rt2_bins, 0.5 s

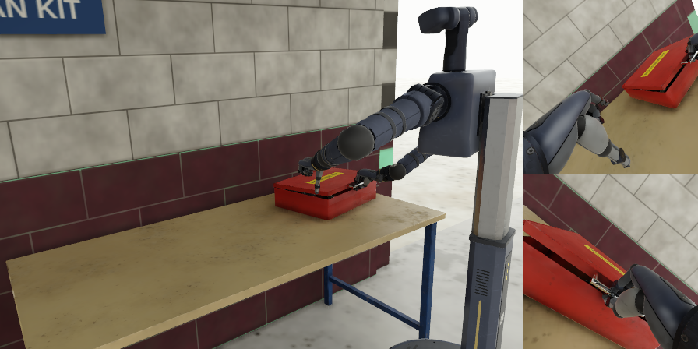R 514 -191 109, 55 -3 -83, 83 -4 55, 0, tips 14 45 123, 21 50 125, 4 45 123, -12 43 120, -27 50 109. L 474 238 254, 37 -23 -90, -77 47 -44, 72, tips 15 12 123, 15 -105 124, 7 -44 74, -10 -40 67, -21 -39 60. Base. Camera -425 1528 697, 64 -72 -25, -75 -66 -4

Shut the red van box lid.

0 128 128 125 128 128 128 255 128 128 128 128 128 128 128 128 128 128 128 128 128 128 128 128 128 128 128 128 128 65 128 128 128 128 128 128 128 128 128 128 128 128 128 128 128 128 128 128
